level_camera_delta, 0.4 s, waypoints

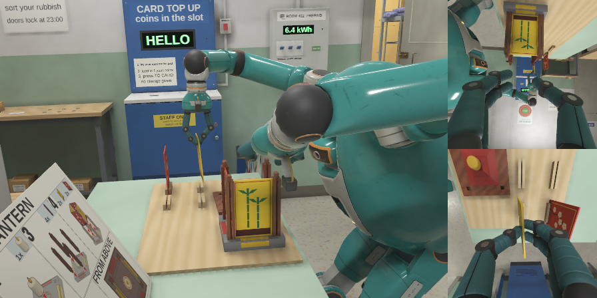R -90 288 1133, -3 100 -1, -99 -3 -16, 0, tips 0 -6 144, 12 7 146, -12 7 146. L 72 205 670, -11 50 86, -99 0 -13, 31, tips 0 25 145, 12 -24 147, -12 -24 147. Base. Camera 464, -1 27 96, 100 3 0

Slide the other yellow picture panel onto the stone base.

R544428419499445500501t500530480i500476485m500475486 L500500500500500500499t500500500i500500500m500500500
